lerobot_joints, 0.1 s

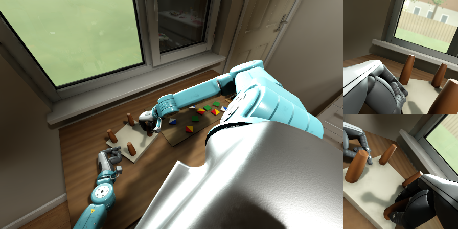R joints 24 76 -50 120 30 -45 57, 415 -348 847, 0 1 -100, 100 6 0, 18, tips 16 31 124, 21 64 125, 4 64 125. L joints 37 -6 -75 56 -62 -21 163, 485 -205 811, 17 -87 -46, -98 -11 -16, 0, tips 21 -44 80, 17 -50 125, 6 -43 74. Torso joints 328. Base. Head -57 47. Camera 102 -66 1384, 37 -58 -73, -84 -54 0
{"right_j1.pos": 24.1, "right_j2.pos": 76.4, "right_j3.pos": -49.6, "right_j4.pos": 120.0, "right_j5.pos": 29.6, "right_j6.pos": -44.9, "right_j7.pos": 57.1, "right_grip.pos": 19, "right_thumb_x.pos": 15.8, "right_thumb_y.pos": 30.6, "right_thumb_z.pos": 123.7, "right_index_x.pos": 20.7, "right_index_y.pos": 64.3, "right_index_z.pos": 124.9, "right_middle_x.pos": 4.1, "right_middle_y.pos": 64.0, "right_middle_z.pos": 124.9, "left_j1.pos": 37.5, "left_j2.pos": -5.6, "left_j3.pos": -74.6, "left_j4.pos": 55.8, "left_j5.pos": -61.8, "left_j6.pos": -20.9, "left_j7.pos": 163.3, "left_grip.pos": 0, "left_thumb_x.pos": 20.9, "left_thumb_y.pos": -44.2, "left_thumb_z.pos": 80.4, "left_index_x.pos": 16.8, "left_index_y.pos": -49.9, "left_index_z.pos": 125.1, "left_middle_x.pos": 6.2, "left_middle_y.pos": -43.3, "left_middle_z.pos": 74.2, "t1.pos": 327.7, "forward.pos": 0.0, "left.pos": 0.0, "turn_left.pos": 0.0, "pan.pos": -57.5, "tilt.pos": 46.6}

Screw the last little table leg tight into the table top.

{"right_j1.pos": 22.6, "right_j2.pos": 73.4, "right_j3.pos": -47.7, "right_j4.pos": 121.8, "right_j5.pos": 23.6, "right_j6.pos": -55.2, "right_j7.pos": 68.4, "right_grip.pos": 4, "right_thumb_x.pos": 17.1, "right_thumb_y.pos": 58.4, "right_thumb_z.pos": 112.1, "right_index_x.pos": 20.1, "right_index_y.pos": 46.4, "right_index_z.pos": 118.6, "right_middle_x.pos": 4.7, "right_middle_y.pos": 54.7, "right_middle_z.pos": 121.5, "left_j1.pos": 37.4, "left_j2.pos": -5.8, "left_j3.pos": -74.7, "left_j4.pos": 54.2, "left_j5.pos": -61.8, "left_j6.pos": -20.7, "left_j7.pos": 163.5, "left_grip.pos": 0, "left_thumb_x.pos": 21.5, "left_thumb_y.pos": -44.7, "left_thumb_z.pos": 80.7, "left_index_x.pos": 13.7, "left_index_y.pos": -59.5, "left_index_z.pos": 126.3, "left_middle_x.pos": 6.2, "left_middle_y.pos": -43.3, "left_middle_z.pos": 74.2, "t1.pos": 327.1, "forward.pos": -0.1, "left.pos": -0.1, "turn_left.pos": 0.0, "pan.pos": -57.5, "tilt.pos": 46.6}
